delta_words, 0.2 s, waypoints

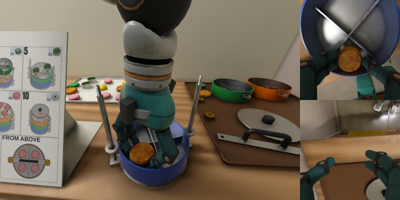R 475 156 78, 0 100 -1, -100 0 9, 57, tips 0 -38 145, 12 37 146, -12 36 146. L -15 204 153, -8 100 3, 78 8 -62, 41, tips 0 30 145, 12 -29 146, -12 -29 146. Base. Head 24 30. Camera 259, 0 50 87, 100 0 0

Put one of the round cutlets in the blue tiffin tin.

R right 0 open 1t500500500i500500500m500500500 L down 1 close 15t500497500i500502500m500502500 B500500500 E499500
